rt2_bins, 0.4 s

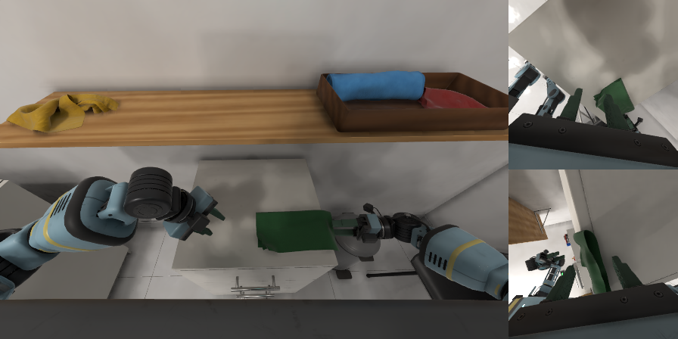R 421 -276 748, 8 97 -24, 0 -24 -97, 68. L 382 110 875, 13 -36 -92, 69 -64 34, 40. Base. Head 0 49. Camera 186 0 1324, 66 0 -75, 0 -100 0

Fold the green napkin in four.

0 128 136 129 130 128 128 112 128 128 128 128 128 128 162 128 128 128 128 128
